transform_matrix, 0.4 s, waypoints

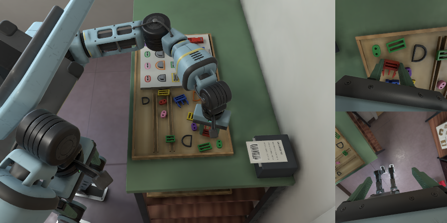R 396 -173 311, 0 0 -100, 0 -100 0, 110. L 619 196 32, 0 0 -100, -100 1 0, 39. Base. Camera 641 -337 907, -17 55 -82, 96 27 -2
right matrix: 1.000 0.000 0.000 0.396 0.000 -1.000 0.001 -0.173 0.000 -0.001 -1.000 0.311; gripper: 0.110
left matrix: -0.012 -1.000 0.001 0.619 -1.000 0.012 -0.004 0.196 0.004 -0.001 -1.000 0.032; gripper: 0.039
base: 0.000 0.000 0.000

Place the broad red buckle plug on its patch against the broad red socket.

right matrix: 1.000 0.000 0.000 0.396 0.000 -1.000 0.000 -0.173 0.000 0.000 -1.000 0.311
left matrix: -0.194 -0.981 0.001 0.594 -0.981 0.194 0.000 0.245 0.000 -0.001 -1.000 0.067; gripper: 0.029
